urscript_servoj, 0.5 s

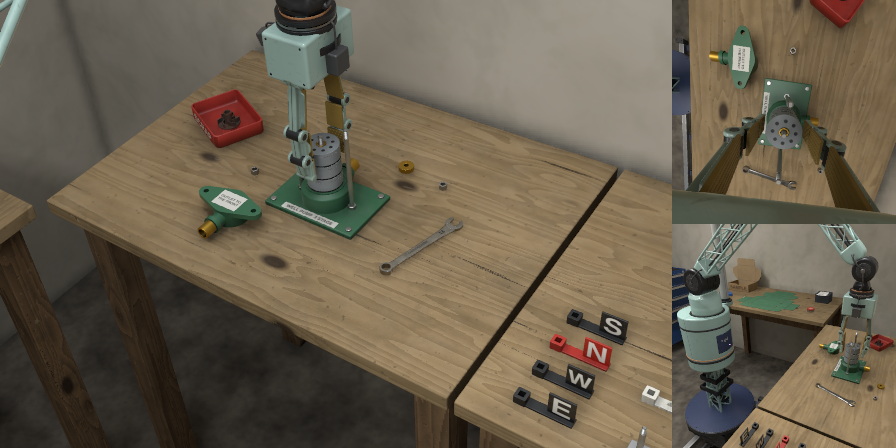R joints -1 43 94 0 42 91, 860 10 108, 0 0 -100, 100 0 0, 76. Torso joints 145. Camera -50 -753 997, 58 48 -66, 58 -81 -8
servoj([-0.0131, 0.7583, 1.6458, -0.0035, 0.7342, 1.5852])
rq_move(145)
set_torso([0.145])

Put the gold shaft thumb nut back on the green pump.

servoj([-0.0109, 0.6939, 1.6010, -0.0021, 0.8417, 1.4598])
